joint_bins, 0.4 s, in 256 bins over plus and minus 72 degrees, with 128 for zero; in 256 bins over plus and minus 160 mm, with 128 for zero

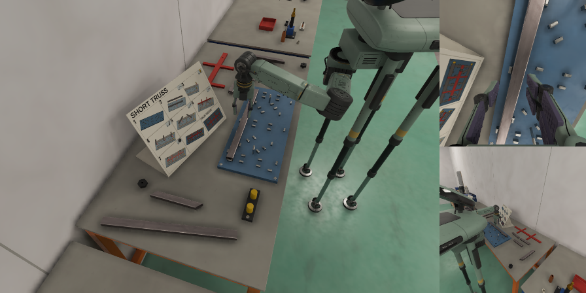R joints -72 105 77 102 72 99 64, 678 156 94, 0 0 -100, -99 11 0, 50. Torso joints 573. Base. Camera 788 1077 919, -1 -65 -76, -100 1 0

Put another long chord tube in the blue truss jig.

135 134 136 110 126 126 83 106 128 128 128 128
